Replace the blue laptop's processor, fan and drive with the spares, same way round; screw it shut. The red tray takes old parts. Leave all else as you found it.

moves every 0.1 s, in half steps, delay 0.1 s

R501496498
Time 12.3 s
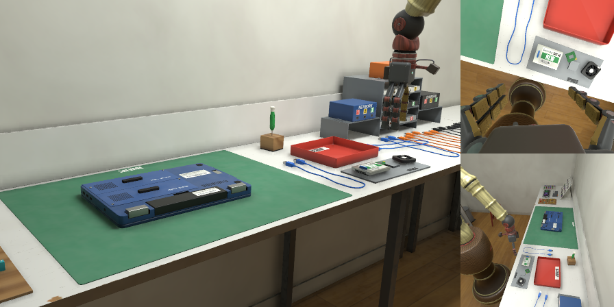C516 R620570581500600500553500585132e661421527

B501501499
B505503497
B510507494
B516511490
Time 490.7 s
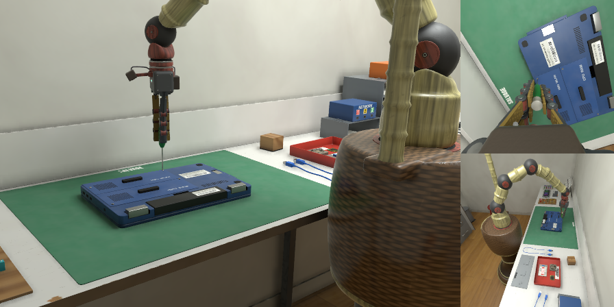C516 R455578570499600500519500402013e532446535

R504498499500576498500
R504492499500524498500
R504490499498460500500
R502492500499410502500
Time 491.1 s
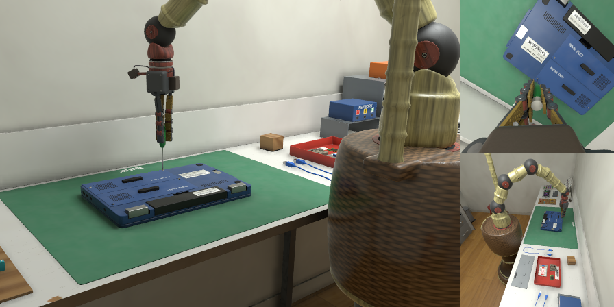C516 R455578570500600500480500402013e532446535

R502494500500384500500
R502496500500380500500
R502496500500380500500
R504498499498380500500
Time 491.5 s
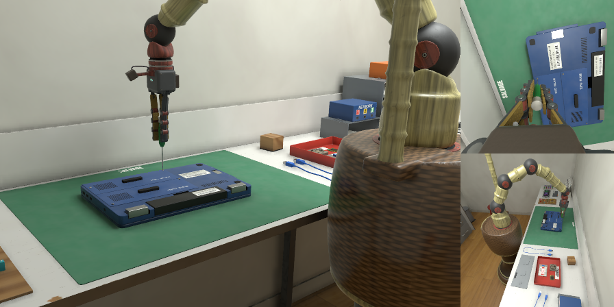C516 R455578570500600500557500418013e532446534

R504496499498380500500
R502496500498380500500
R502496500500378500500
R502496500500378500500
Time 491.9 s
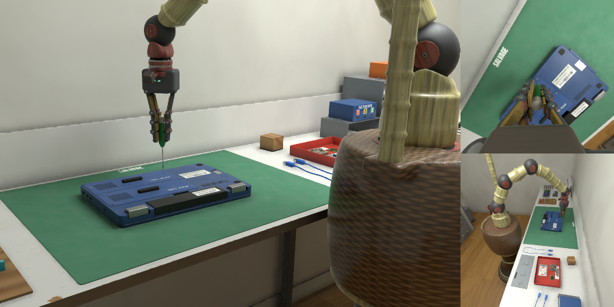C516 R455578570500600500600500490013e532446535

R503496497500380500500
R504496499498380500500
R504496499498378500500
R502496500498378500500
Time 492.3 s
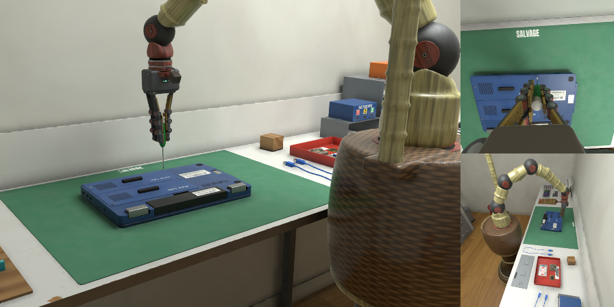C516 R455578570501600500572500570013e532446534

R502496500500380500500
R504498499500380502500
R504498499500380502500
R504496499500378500500
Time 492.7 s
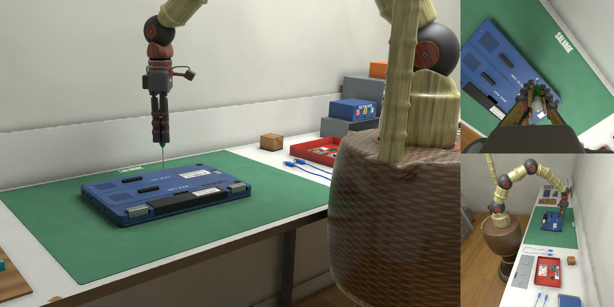C516 R455578570500600500493500600013e532446534

R504494499500378500500
R504496499498380500500
R504496501498380500500
R504498501500388500500
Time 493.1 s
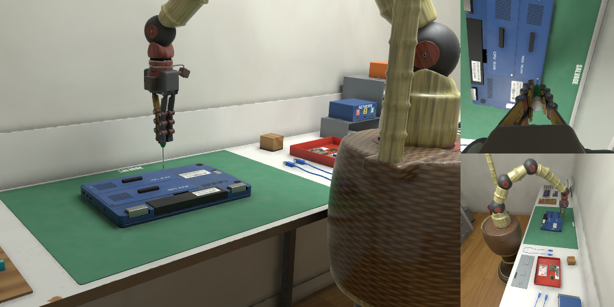C516 R455578570500600500419500559013e532446534

R506508499500428502500
R507518496500470502500
R507518496500494500500
hold
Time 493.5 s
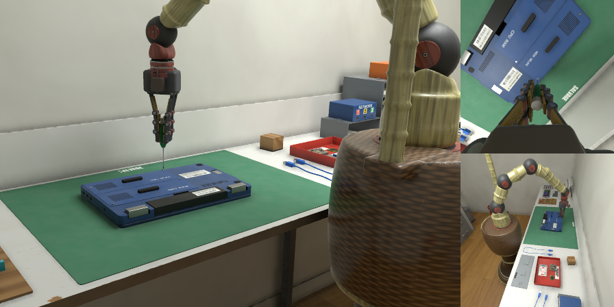C516 R455578570499600501402499520013e532446534

hold
R504504499
R502494500
R502492500
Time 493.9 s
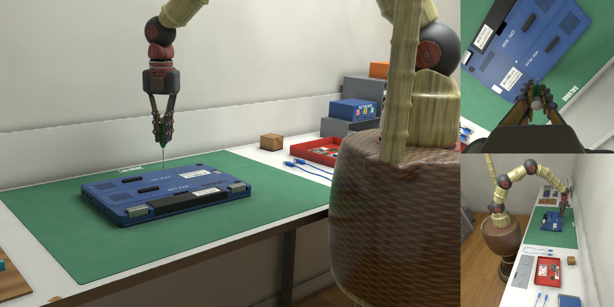C516 R455578570500600500402500519013e531447534

R504494499
R507506496
R509516496
R507518496
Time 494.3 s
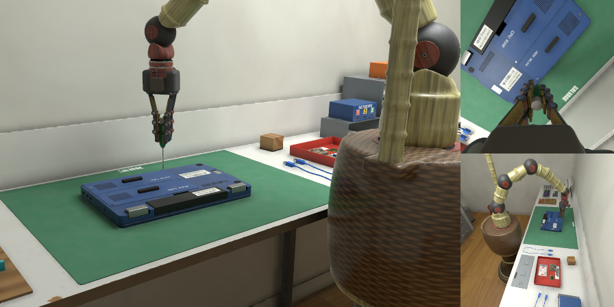C516 R455578570500600501402500519013e532446534

hold
hold
R505518497498544499500
R507518496498588500500
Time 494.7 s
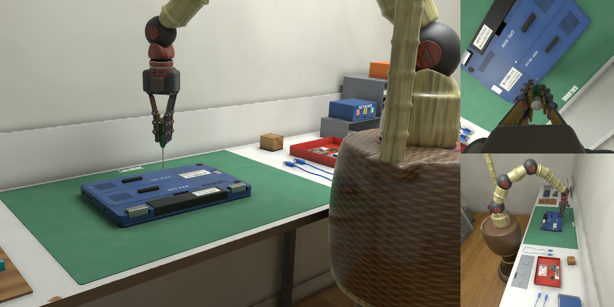C516 R455579570500600501402500522013e531446534

R507518496500610500500
R507518496500612500500
R507518496500612500500
R508518498498612500500
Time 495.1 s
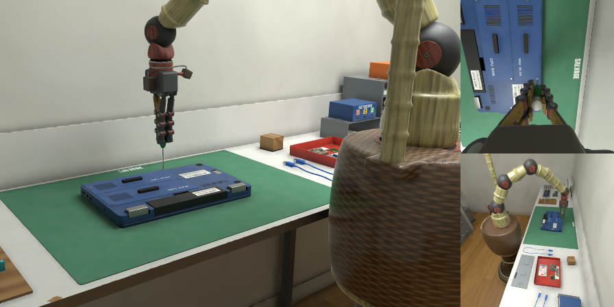C516 R455579570500600501445499583013e531447534

R508518498498614500500
R508518498500614500500
R507518496500612498500
R508518498500612498500
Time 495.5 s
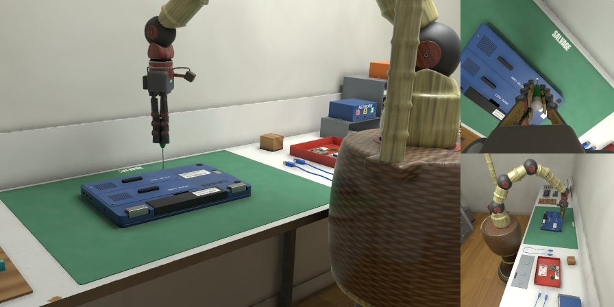C516 R455579570500600501521499598013e531447535

R508518498500612500500
R510518498500612500500
R510518498500612500500
R508518498500614500500
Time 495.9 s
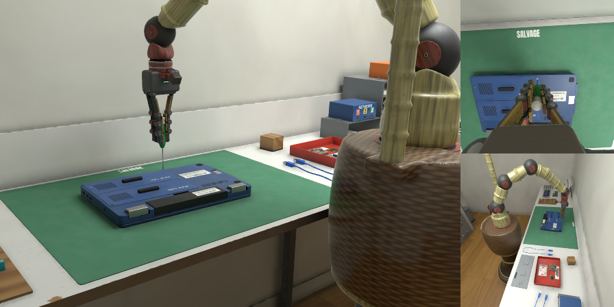C516 R455579570500600500584500554013e531447535

R508518498500614498500
R507518496500612498500
R509518496500612500500
R509518496500612500500
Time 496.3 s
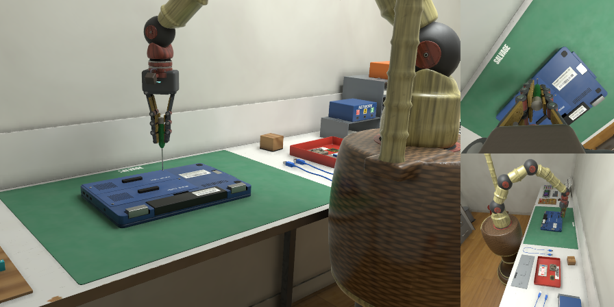C516 R455579570500600500597500477013e531447535

R510518498500614500500
R510518498500608498500
R502496500500492500500
hold
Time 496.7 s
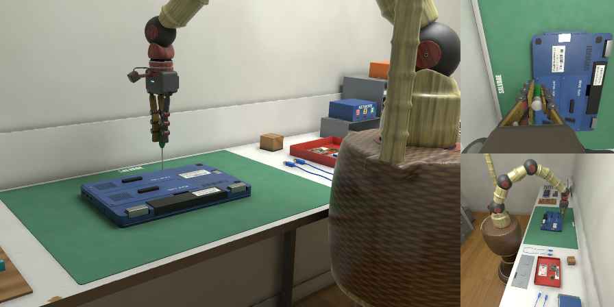C516 R455579570500600500559500419013e531447535

hold
hold
hold
R504482499500496500500
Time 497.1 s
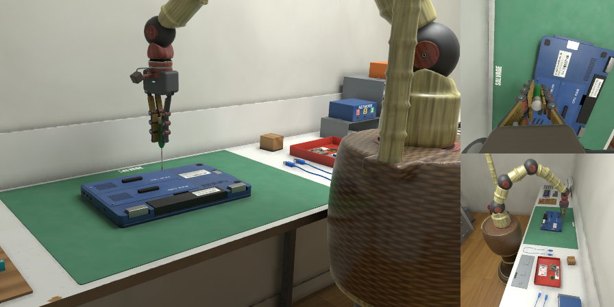C516 R455579570500600500577501437013e532446534

R501466496500488500500
R495456477500462500500
R492458457500430500500
R490468449500406500500
